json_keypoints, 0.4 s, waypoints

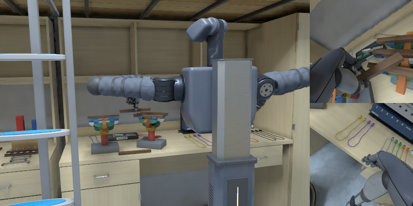R 383 -325 157, -18 21 -96, 96 26 -12, 96, tips 15 -12 123, 21 106 124, 4 106 125, -13 107 122, -28 104 102. L 574 312 266, 13 2 -99, -97 -23 -13, 6, tips 15 -30 124, 16 -59 126, 7 -44 67, -10 -41 60, -21 -41 55. Base. Camera -998 427 478, 98 -15 -11, -15 -99 -2
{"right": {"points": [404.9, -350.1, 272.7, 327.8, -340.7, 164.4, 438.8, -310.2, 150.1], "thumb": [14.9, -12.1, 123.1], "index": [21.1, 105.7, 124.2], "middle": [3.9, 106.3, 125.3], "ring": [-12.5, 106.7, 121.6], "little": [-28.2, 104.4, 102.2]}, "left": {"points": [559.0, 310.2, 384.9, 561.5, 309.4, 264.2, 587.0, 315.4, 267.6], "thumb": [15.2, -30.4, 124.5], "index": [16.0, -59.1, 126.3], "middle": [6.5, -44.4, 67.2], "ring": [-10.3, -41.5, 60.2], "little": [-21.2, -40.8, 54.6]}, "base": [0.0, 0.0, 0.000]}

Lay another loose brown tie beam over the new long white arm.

{"right": {"points": [404.6, -350.0, 272.4, 327.9, -341.1, 163.8, 438.8, -310.2, 149.9], "thumb": [14.9, -12.0, 123.1]}, "left": {"points": [565.5, 414.3, 386.0, 571.8, 414.3, 265.8, 591.1, 418.8, 268.5], "thumb": [17.2, -37.3, 123.5], "index": [16.0, -53.1, 124.3], "middle": [6.5, -44.4, 67.0], "ring": [-10.5, -41.7, 60.1], "little": [-20.3, -40.0, 55.4]}, "base": [0.0, 0.0, 0.001]}
